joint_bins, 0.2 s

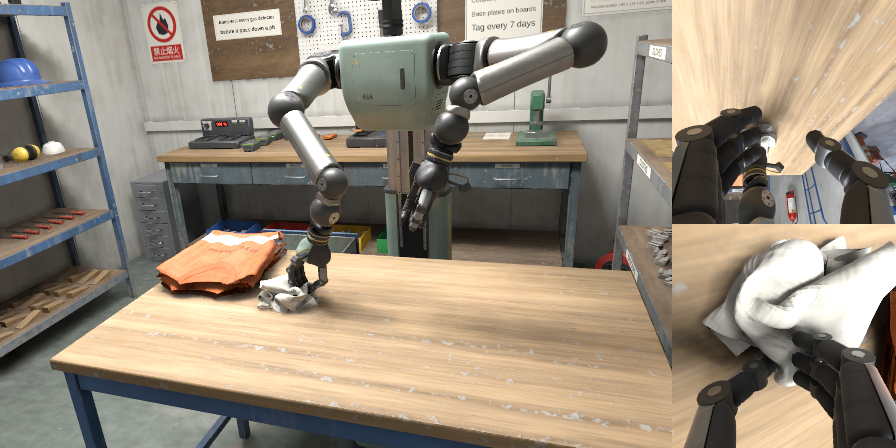R joints 80 -7 -127 59 -73 1 -109, 532 -76 834, 0 -35 -94, -1 -94 35, 13, tips 0 -15 145, 23 17 146, 0 15 146, -23 16 146. L joints 108 64 -121 125 -49 -6 -12, 485 222 1033, 27 -32 -91, 91 39 13, 45, tips 0 32 145, 23 -30 147, 0 -30 147, -23 -30 147. Torso joints 847. Base. Camera 1579 657 1449, -81 -48 -33, -49 87 -8

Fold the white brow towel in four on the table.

128 129 128 129 128 128 128 11 128 130 128 128 127 128 128 126 128 128 126 128 128 128 128 128 128 128 128 91 128 128 128 128 128 128 128 128 128 128 128 128 128 128 128 128
